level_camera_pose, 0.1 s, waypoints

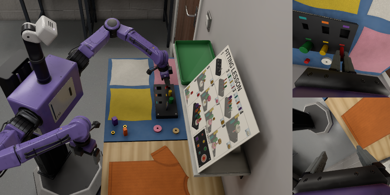R -235 1116 642, -1 100 0, 92 1 -38, 94. L 153 1290 1256, 26 97 1, -4 0 100, 13. Base. Camera 1367, 1 75 66, 100 -2 0
R441779410499600500592501462094 L538823564526597501496500600013 B500500500

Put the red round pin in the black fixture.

L541823563526596501496500600000
